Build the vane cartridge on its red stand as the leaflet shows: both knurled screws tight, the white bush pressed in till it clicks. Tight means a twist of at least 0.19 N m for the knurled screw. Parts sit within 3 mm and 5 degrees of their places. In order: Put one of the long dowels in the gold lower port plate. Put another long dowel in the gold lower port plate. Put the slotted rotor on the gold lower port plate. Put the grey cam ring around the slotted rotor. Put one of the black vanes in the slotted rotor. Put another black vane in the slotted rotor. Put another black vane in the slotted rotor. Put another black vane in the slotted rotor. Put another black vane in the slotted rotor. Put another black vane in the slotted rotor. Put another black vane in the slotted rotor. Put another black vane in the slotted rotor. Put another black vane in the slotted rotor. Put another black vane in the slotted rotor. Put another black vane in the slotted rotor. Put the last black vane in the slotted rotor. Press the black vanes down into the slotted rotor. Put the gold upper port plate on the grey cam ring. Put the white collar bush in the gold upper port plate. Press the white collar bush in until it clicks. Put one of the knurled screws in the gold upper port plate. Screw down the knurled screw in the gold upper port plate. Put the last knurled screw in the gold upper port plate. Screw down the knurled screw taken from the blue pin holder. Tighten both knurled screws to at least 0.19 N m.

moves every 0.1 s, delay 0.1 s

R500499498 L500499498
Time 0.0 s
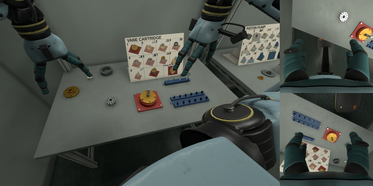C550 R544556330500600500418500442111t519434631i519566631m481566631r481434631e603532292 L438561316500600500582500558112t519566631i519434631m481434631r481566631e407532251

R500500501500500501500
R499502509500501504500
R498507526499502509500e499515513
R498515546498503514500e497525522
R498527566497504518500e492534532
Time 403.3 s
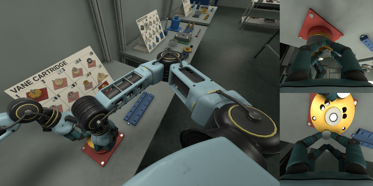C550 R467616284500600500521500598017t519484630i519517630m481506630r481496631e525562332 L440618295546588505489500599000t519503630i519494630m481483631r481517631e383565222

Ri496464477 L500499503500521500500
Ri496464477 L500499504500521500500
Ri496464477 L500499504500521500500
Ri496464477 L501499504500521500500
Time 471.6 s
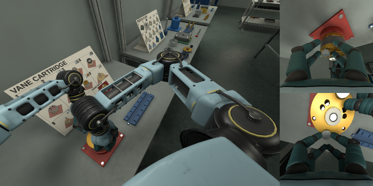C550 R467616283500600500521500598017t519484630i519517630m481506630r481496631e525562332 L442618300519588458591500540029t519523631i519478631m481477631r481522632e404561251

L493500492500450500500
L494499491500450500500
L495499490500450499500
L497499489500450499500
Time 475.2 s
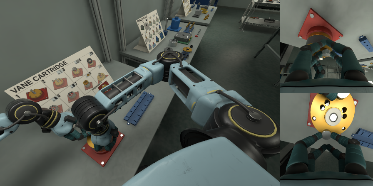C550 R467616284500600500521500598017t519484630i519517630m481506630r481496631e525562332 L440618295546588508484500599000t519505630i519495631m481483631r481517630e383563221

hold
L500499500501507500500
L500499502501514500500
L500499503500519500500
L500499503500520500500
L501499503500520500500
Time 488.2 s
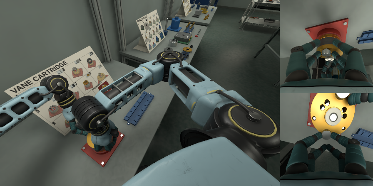C550 R467616283500600500521500598017t519484630i519517630m481506630r481496631e525562332 L441619298535589470566500575029t519523631i519477631m481477631r481523631e396563243

L496499489500450499500
L498499489500450499500
L500499489500453499500
L501499492500466499500
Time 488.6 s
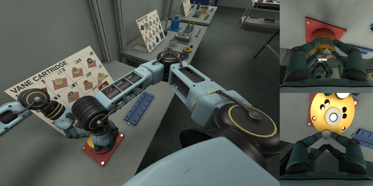C550 R467616283500600500521500598017t519484630i519517630m481506630r481496631e526562332 L440619296546589495513499599029t519523631i519477631m481477631r481523631e386563228

hold
hold
hold
hold
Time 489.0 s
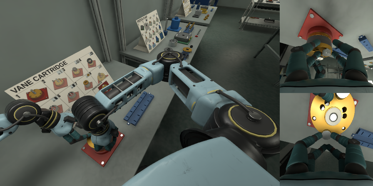C550 R467616284500600500521500598017t519484630i519517630m481506630r481496631e525562332 L439618294546588509483499599029t519523631i519477631m481477631r481523631e382563220

hold
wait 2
Lt500496500i500504500m500505500r500496500
L501500500499500500500
Lt500496500i500504500r500496500
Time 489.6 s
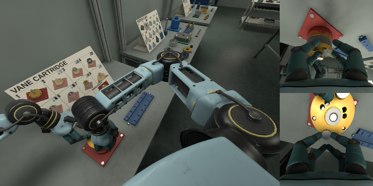C550 R467616284500600500521500598017t519484630i519517630m481506630r481496631e525562332 L440618294546588508484499599028t519522631i519478631m481478631r481522631e383563220

Lt500496500i500504500m500505500r500496500
Lt500496500i500504500m500499500r500501500
Lt500496500i500504500m500499500r500501500
Lt500496500i500504500
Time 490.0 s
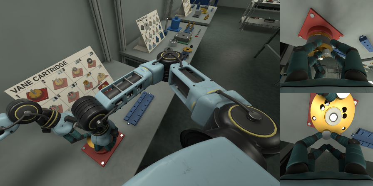C550 R467616284500600500521500598017t519484630i519517630m481506630r481496631e525562332 L440619294546588507484500599018t519516631i519483631m481481631r481520631e383563221

Lt500496500i500504500
Lt500496500i500504500m500501500
Lt500496500i500504500
Lt500496500i500504500
Lt500496500i500504500
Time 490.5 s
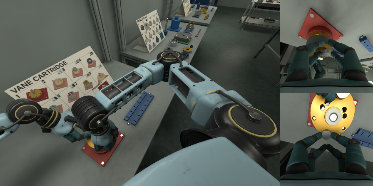C550 R467616284500600500521500598017t519484630i519517630m481506630r481496631e525562332 L440619294546588507484500599008t519511631i519488631m481480631r481521631e383563221

Lt500495500i500499500
Lt500499499i500502499m500504499r500496499
Lt500492495i500514493m500517493r500483494
Lt500484490i500527484m500530485r500471486
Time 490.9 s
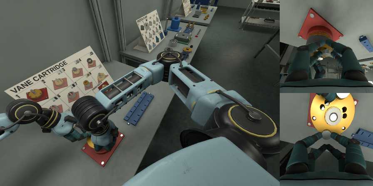C550 R467616284500600500521500598017t519484630i519517630m481506630r481496631e525562332 L440619294546588507484500599000t519506630i519491630m481481631r481520631e383563221

Lt500479487i500533477m500537478r500463479
Lt500480487
Lm500536478r500465479
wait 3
Lt500481488
hold
L500499499500501500500
L500499500500507500500
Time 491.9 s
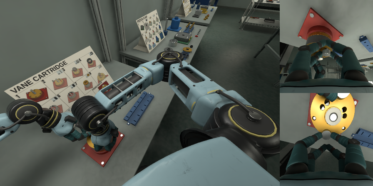C550 R467616283500600500521500598017t519484630i519517630m481506630r481496631e525562332 L440619295546588507484500599000t519504629i519495629m481483630r481517630e383563221

L500499502500513500500
L500499503501518500500
L500499503501520500500
L500499503500521500500
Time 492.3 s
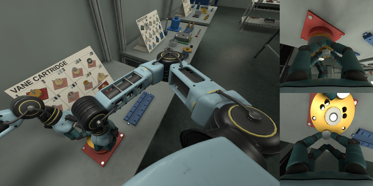C550 R467616284500600500521500598017t519484630i519517630m481506630r481496631e525562332 L440619295547588501498500600000t519504629i519495629m481483630r481517630e384563224

L501499504500521500500
L501499504500521500500
L501499504501521500500
L502499503500521500500
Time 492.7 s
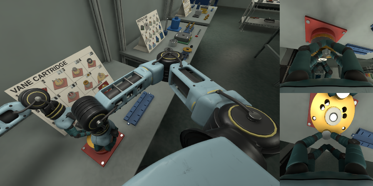C550 R467616284500600500521500598017t519484630i519517630m481506630r481496631e525562332 L440619296546588489523500597000t519504629i519495629m481483630r481517630e387564230

L502499503500521500500
L502498503500521500500
L502498503501521500500
L503498503501520500500
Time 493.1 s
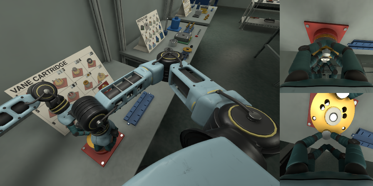C550 R467616283500600500521500598017t519484630i519517630m481506630r481496631e525562332 L440619297542588478546500589000t519504629i519495629m481483630r481517630e391564237

L503499503500520500500
L503499503500521500500
L503499503500521500500
L504498503501521500500
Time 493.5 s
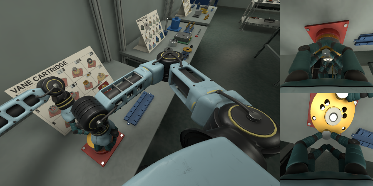C550 R467616283500600500521500598017t519484630i519517630m481506630r481496631e525562332 L441619298535588469566500575000t519504629i519495629m481483631r481517630e395564243

L504499502500521500500
L504499502500521500500
L504499502500521500500
L504498502500521500500
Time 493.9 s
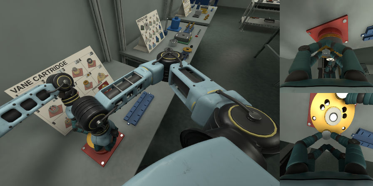C550 R467616283500600500521500598017t519484630i519517630m481506630r481496631e525562332 L442619299527588461582500557000t519504629i519495629m481483631r481517630e401563248

L504498502501521500500
L505498501500521500500
L505499501500520500500
L504499501500514500500
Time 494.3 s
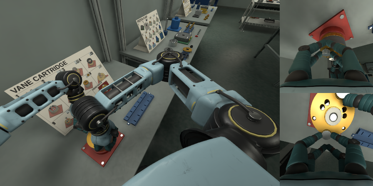C550 R467616283500600500521500598017t519484630i519517630m481506630r481496631e525562332 L443619300517588456594500535000t519504629i519495629m481483631r481517630e405562252

hold
hold
hold
hold
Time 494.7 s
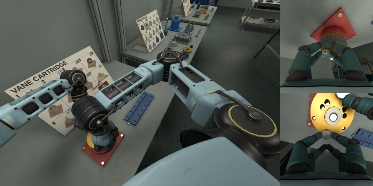C550 R467616283500600500521500598017t519484630i519517630m481506630r481496631e525562332 L443619300513588455596500527000t519504629i519495629m481482631r481516630e408562254

hold
hold
L501499499
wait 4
Lt500484490i500527481m500534481r500469483
Lt500497497i500511493m500520491r500483493
Lt500513502i500491501m500502499r500499500
Lt500518502i500483502m500495500r500506501
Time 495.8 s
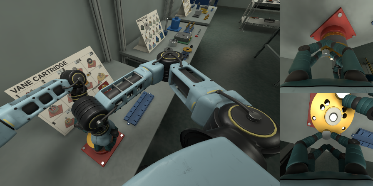C550 R467616283500600500521500598017t519484630i519517630m481506630r481496631e525562332 L443619300513588455596500527000t519505629i519495629m481482631r481516630e408562254

Lm500495500r500507501
L500500499t500509501m500496500r500507501
Lm500498500r500503501
Lm500500501
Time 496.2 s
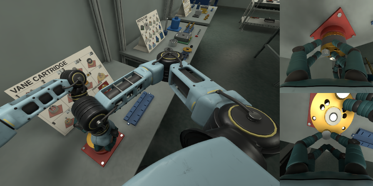C550 R467616283500600500521500598017t519484630i519517630m481506630r481496631e525562332 L443619300513588455596500527026t519522631i519480631m481477631r481522631e408562254

Lm500501500
Lr500499500
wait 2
L497499497500484500500
L494499496500468500500
L492499494500455500500
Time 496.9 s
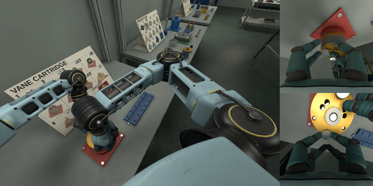C550 R467616283500600500521500598017t519484630i519517630m481506630r481496631e525562332 L443619300513588455596500527029t519523631i519478631m481478631r481523631e407562254

L492499493500451500500
L493499492500450500500
L494499491500450500500
L495499490500450499500
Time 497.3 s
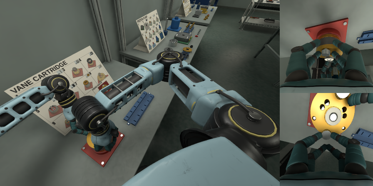C550 R467616283500600500521500598017t519484630i519517630m481506630r481496631e525562332 L441619298535589469566500575029t519523631i519478631m481478631r481523631e396564243

L497499489500450499500
L498499489500450499500
L499499490500452499500
L500499492500466499500
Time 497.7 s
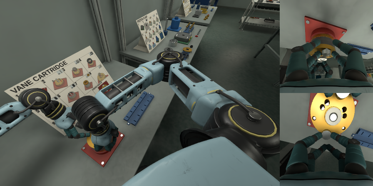C550 R467616283500600500521500598017t519484630i519517630m481506630r481496631e526562332 L440619296546589494514500599029t519523631i519478631m481478631r481523631e386565228

L501499495
hold
hold
hold
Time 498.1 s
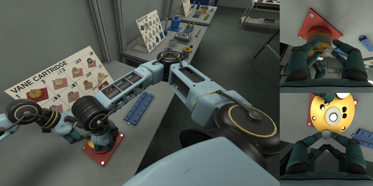C550 R467616284500600500521500598017t519484630i519517630m481506630r481496631e525562332 L440618295546588508484499599029t519523631i519478631m481478631r481523631e383564220

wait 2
Lt500496500i500504500m500505500r500494500
L500500500
Lt500496500i500504500m500505500
Rt500523489i501464477 Lt500496500i500504500m500505500r500499500
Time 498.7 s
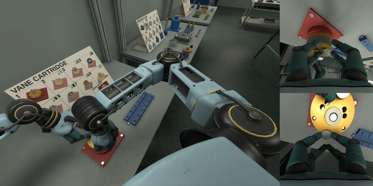C550 R467616284500600500521500598017t519484630i519517630m481506630r481496631e525562332 L440619295546588508484500599023t519519631i519481631m481481631r481519632e383564220

L500499499t500496500i500504500m500500499
Lt500496500i500504500m500500499r500500499
Lt500496500i500504500
L500500499t500496500i500504500
Lt500496500i500504500m500500501
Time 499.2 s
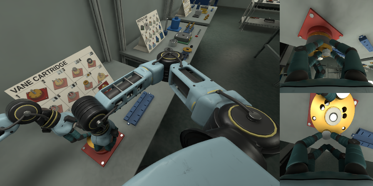C550 R467616284500600500521500598017t518484630i519517630m481506630r481496631e525562332 L440618295546588508484500599013t519514631i519485631m481480631r481519631e383564221

Lt500496500i500504500m500499500
Lt500496500i500504500
Lt500496500i500504500
Lt500496500i500499500
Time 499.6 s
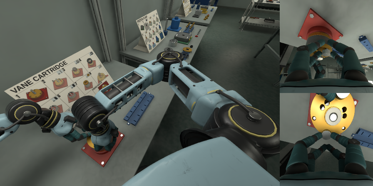C550 R467616283500600500521500598017t518484630i519517630m481506630r481496631e525562332 L439619295546588508484500599004t519510631i519490631m481480631r481519631e383564220

Li500499500
Lt500495497i500510496m500511497r500489497
Lt500487492i500523488m500524490r500476490
Lt500480487i500533477m500535481r500465480
Lt500480486i500532476m500536479r500464478
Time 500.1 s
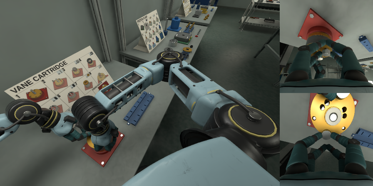C550 R467616283500600500521500598017t518484630i519517630m481506630r481496631e525562332 L439619295546588508484500599000t519505630i519494630m481482630r481517631e383565220

Lt500480487i500532476m500535479
Lr500465479
Lt500481488
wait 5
L500499500500506500500
L500499502500513500500
L500499503500519500500
L501499503500521500500
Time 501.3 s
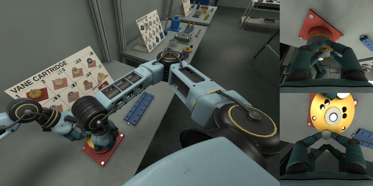C550 R467616283500600500521500598017t518484630i519517630m481506630r481496631e525562332 L439619295547588505489500599000t519504628i519494629m481483630r481517630e383565222

L501499503500521500500
L502499503500521500500
L503499503500522500500
L504499503500521500500
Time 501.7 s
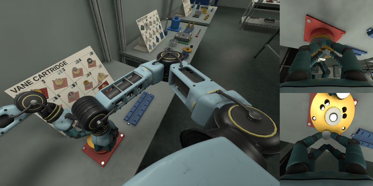C550 R467616283500600500521500598017t518484630i519517630m481506630r481496631e526562332 L439619296547588495510500600000t519504628i519494629m481483630r481516630e386565228

L504499502500518500500
L504499500501513500500
L503499500501509500500
L502499500501508500500
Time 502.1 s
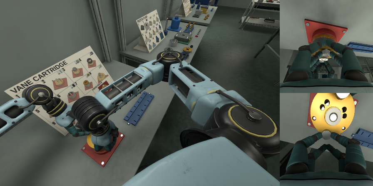C550 R467616283500600500521500598017t518484630i519517630m481506630r481496631e526562332 L440619297545588485531501595000t519504628i519494629m481483630r481516630e389565233

L502499500500508500500
L502499500500508500500
L502499500500508501500
L502499500500508501500
